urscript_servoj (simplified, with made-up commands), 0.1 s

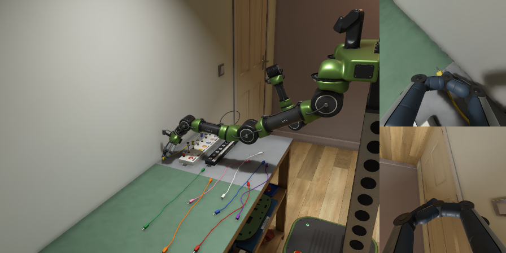R joints 15 29 126 -68 -111 -81, 539 -507 1072, 57 -63 -53, 78 62 9, 0, tips 0 -17 145, 12 -21 97, -12 20 147. L joints 4 54 42 0 -53 114, 871 351 846, 30 60 -74, 71 -66 -25, 0, tips 0 9 145, 12 21 97, -12 -11 144. Torso joints 474. Base. Camera -52 1500 1624, 50 -78 -39, -85 -52 -7
right: servoj([0.2587, 0.5064, 2.1918, -1.1904, -1.9323, -1.4120])
right: rq_move(255)
right: set_thumb([0.000, -0.017, 0.145])
right: set_index([0.012, -0.021, 0.097])
right: set_middle([-0.012, 0.020, 0.147])
left: servoj([0.0627, 0.9473, 0.7415, 0.0052, -0.9241, 1.9939])
left: rq_move(255)
left: set_thumb([0.000, 0.009, 0.145])
left: set_index([0.012, 0.021, 0.097])
left: set_middle([-0.012, -0.011, 0.144])
set_torso([0.474])
set_base([0.000, 0.000, 0.0000])

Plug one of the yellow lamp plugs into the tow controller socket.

right: set_middle([-0.012, 0.019, 0.146])
left: servoj([0.0631, 0.9450, 0.7908, 0.0040, -0.9703, 1.9815])
left: set_thumb([0.000, -0.004, 0.140])
left: set_index([0.012, 0.021, 0.098])
left: set_middle([-0.012, 0.007, 0.135])
set_base([0.000, 0.000, 0.0002])
